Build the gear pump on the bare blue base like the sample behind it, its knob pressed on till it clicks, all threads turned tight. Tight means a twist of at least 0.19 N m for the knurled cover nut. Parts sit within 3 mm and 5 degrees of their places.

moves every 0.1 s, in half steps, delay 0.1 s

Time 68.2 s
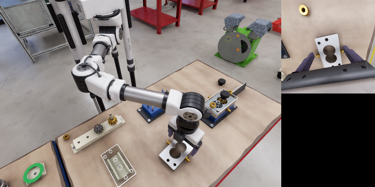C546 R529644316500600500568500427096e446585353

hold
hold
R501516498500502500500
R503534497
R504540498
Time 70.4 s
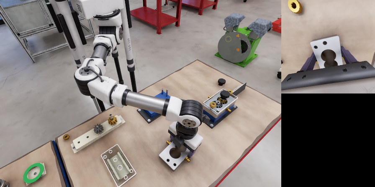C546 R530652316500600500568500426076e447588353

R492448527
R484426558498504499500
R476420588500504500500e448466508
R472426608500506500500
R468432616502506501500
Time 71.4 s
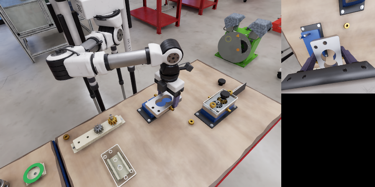C546 R518623359501600500561499421076e428573357

R479508582
R489526546502502501500
R497528519
R500518503
hold
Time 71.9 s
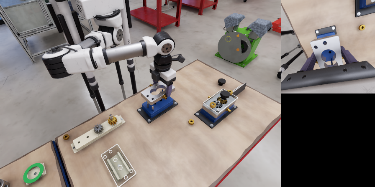C546 R515627373500600500559500419076e425572358

hold
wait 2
R498500499500502500500
R497504500
R497508500
R500508500
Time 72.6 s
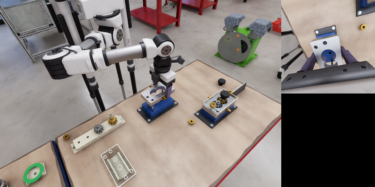C546 R514628373501600501558500419076e424573358

R500508500
R502508501
R500508500
R500508500
R500508500
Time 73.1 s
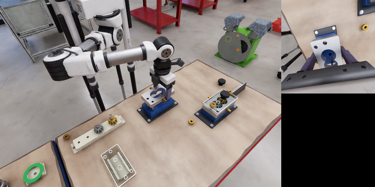C546 R515631373501600501558500419076e424575358

R500508500
R500508500
R499508502
R499510502
R500510500
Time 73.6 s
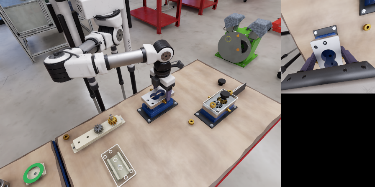C546 R515634373501600501558500419076e424576358

R500508500
R500508500
R500508500
R500508500
R500508500
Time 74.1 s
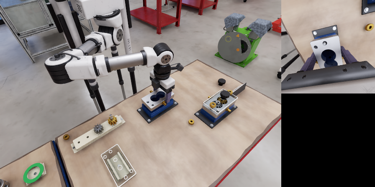C546 R515637373501600501558500419076e424577358

R499508502
R500508500
R500508500
R500508500
R500508500
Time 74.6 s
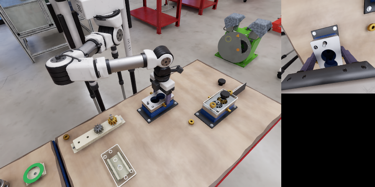C546 R515640373501600501558500419076e425579358

R500508500
R500506500
R500502500
hold
hold
R500504500501500498511
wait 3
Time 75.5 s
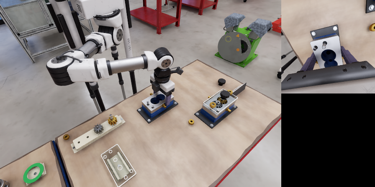C546 R515641373500600500558500419076e425579357

hold
hold
R500486500
R500462500e499488502
R496436499500510500500e493474505
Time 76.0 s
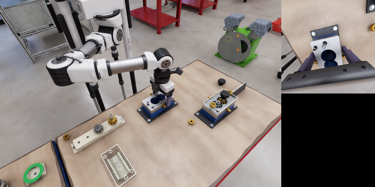C546 R515641373501600501558500419087e425580357

R490416496500524500500e489460509
R471412485500542500500
R443420471499558502500
R418448463500570503460
R408480460502574501460
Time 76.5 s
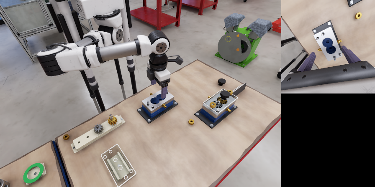C546 R509622370501600500535500406087e418570362

R406506458502574501460
R409516458500574500460
R409518458499574502466
R408520457500574503500
R403520456500572503500
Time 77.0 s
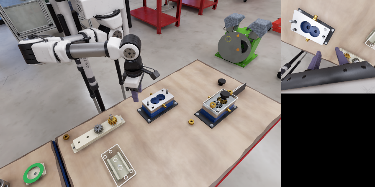C546 R485622360501600500471500404047e395568376

R399522454500572500500
R402524454500564500500
R414528459500552500500
R437528472500534503500e471518533
R466526484
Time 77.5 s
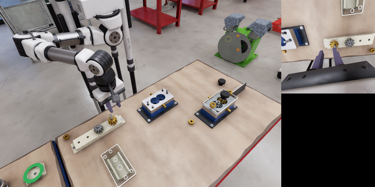C546 R461628349501600500423501436030e381570392

R488518495
hold
R500502500
hold
hold
R502516501
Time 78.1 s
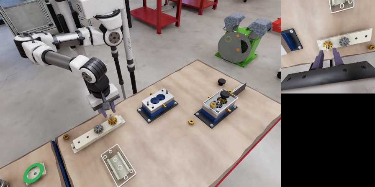C546 R456631347500600500419500441030e379572394

R502532501
R503540500
R501536498
R500530500
R500522500
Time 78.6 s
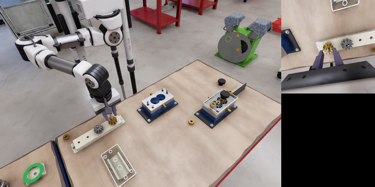C546 R457638347500600500419500441030e379575393

R500512500
hold
hold
R500500500500500500470
hold
hold
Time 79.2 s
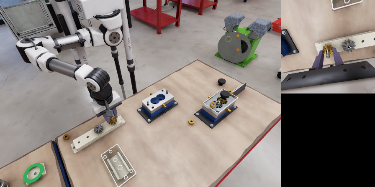C546 R457641347500600500419500441030e379577393

hold
hold
hold
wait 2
R503474503
R513450506
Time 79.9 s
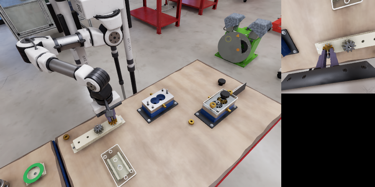C546 R457641347500600500419500441013e379577393

R544434520
R576434534500502500500
R601436546
R608438549500502500500
R613440550
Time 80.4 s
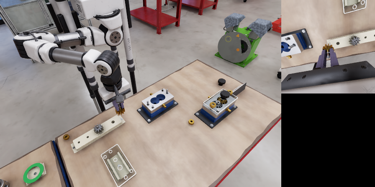C546 R470627353500600500418500442013e386568386

R614440552500502500500
R614442552
R614450552e601464445
R608486549501502498500e603508436
R597528544e598530439
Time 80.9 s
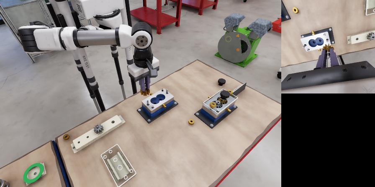C546 R499613366499600500418499443013e409556371

R564566530500502500500e567536457
R532580515
R509566505
R500542500
R498518499
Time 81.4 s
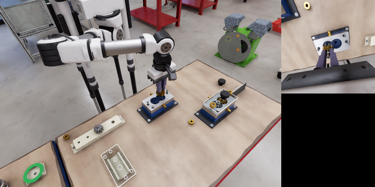C546 R514626372500600500417500444013e424563361

hold
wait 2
R500500500
R500502500500498500500
R500506500500496500500
R500508500
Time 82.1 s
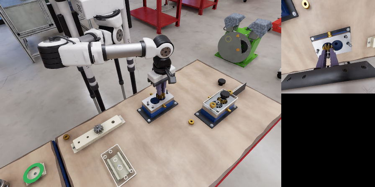C546 R514629372500600500418500443013e424564361

R500510500
R500510500
R500510500
R500512500
R500510500
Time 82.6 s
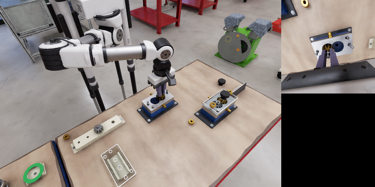C546 R514632372500600500418500442013e424566360

R499510502
R499510502
R500512500
R500510500
R500510500
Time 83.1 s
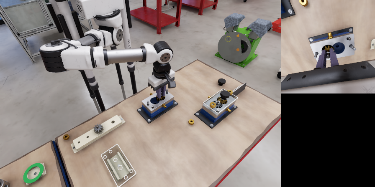C546 R514635372500600500418500443013e424567360

R500508500
hold
hold
R500502500
R500502500500500500512
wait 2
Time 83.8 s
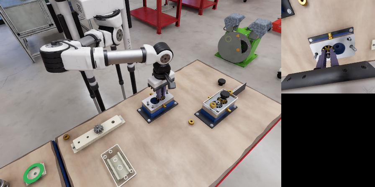C546 R514636372500600500418500443013e424568360

hold
R502500501
hold
R500494500
R498476499
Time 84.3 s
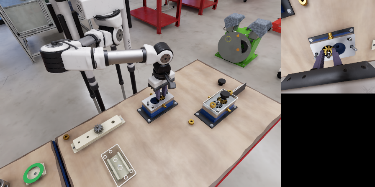C546 R514636372500600500418500443025e424568359

R496454499
R479446490
R456454478
R424476460
R399494449500500500503
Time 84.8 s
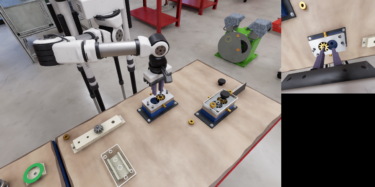C546 R508625369500600500418500443025e419563363

R385506443
R384508441500498500500e397530564
R384510441
R384510441
R384510441500500500500
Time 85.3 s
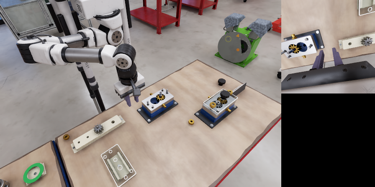C546 R479627355500600500419500442028e393569378

R385510440
R385512440
R390514444
R406524453
R428530464
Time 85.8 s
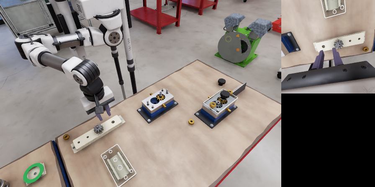C546 R450630340500600500419500442028e378574394

R459532477
R482526490
R497516497
hold
R500500500500498500500
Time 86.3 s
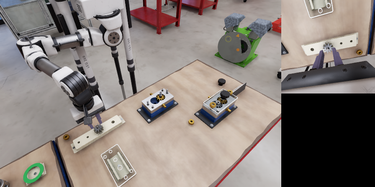C546 R442636336500600500419500442028e376578398

hold
R500498500500500500500
hold
R502502501
R502514501
R502526501
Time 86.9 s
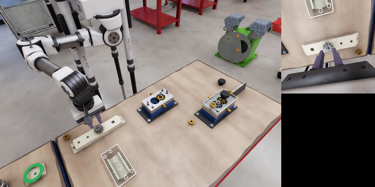C546 R443636336500600500419500442028e376578398

R500530500
R500524500
R500514500
hold
hold
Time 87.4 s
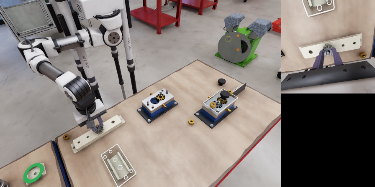C546 R443642336500600500419500442028e375580398

R500500500500500500472
hold
hold
hold
hold
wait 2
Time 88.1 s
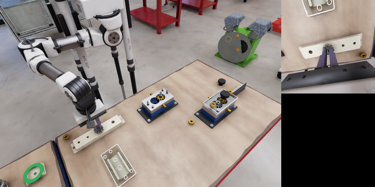C546 R443642336500600500419500442010e375581398

hold
R502474501
R507450504500504500500e504480498
R531434516500514500500e508472491
R562436530500524500500
R588444542500532500500
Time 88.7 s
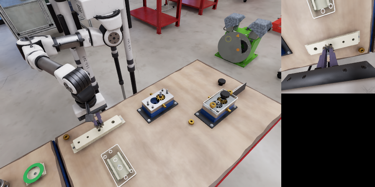C546 R447632339500600500415500447010e376577397

R603458550502540501500
R610464553502548501500
R611466555500552500500
R611468555500554500500
R611470555500552500500
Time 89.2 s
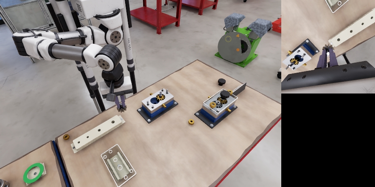C546 R473622351500600500402500482010e387566385

R613470553500550500500
R611472552500548500500e588484439
R607490551500542500500e592502437
R597514547501534498500
R563542531500522500500
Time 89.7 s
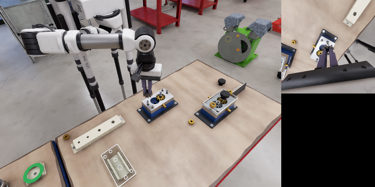C546 R501617365500600500403500522010e408558370

R526562512
R503556500
R498536499
R499514502
R499504502
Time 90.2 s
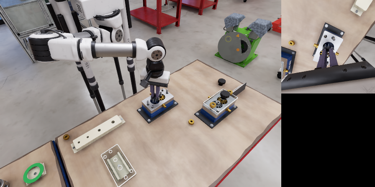C546 R507629367500600500404500529010e417560365

hold
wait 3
R498502499500502500500
R498504496
R497508497
R498508499
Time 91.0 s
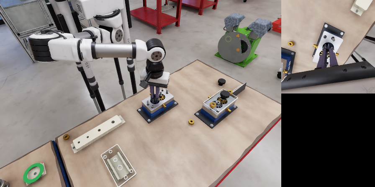C546 R506629367500600500405500530010e416560365

R500510500
R502510501
R502512501
R500512500
R500512500
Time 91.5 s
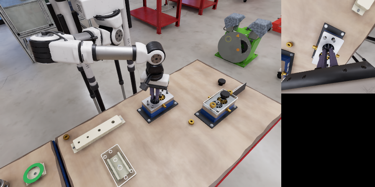C546 R506632367500600500404500530010e416561364

R500510500
R500510500
R500510500
R500510500
R500510500
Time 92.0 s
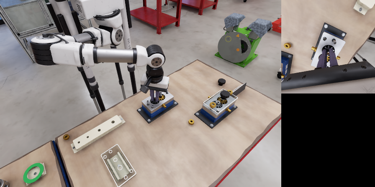C546 R506635367500600500405500530010e417563364

hold
R500504500
hold
hold
R500500500
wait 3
R500500500500500500512
hold
hold
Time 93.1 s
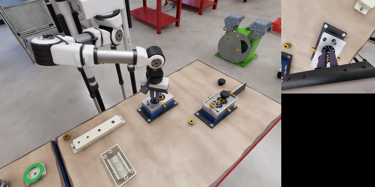C546 R506636367500600500405500530010e417563364

hold
hold
hold
R500492500
R500468500
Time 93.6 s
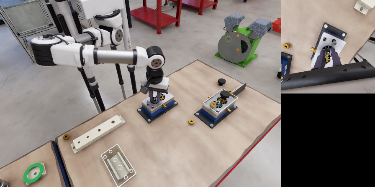C546 R506636367500600500405500530022e417563364

R497440495500496500500
R490412484500486500500
R479410460501476498540
R460440428501468498540
R444482400500462500540
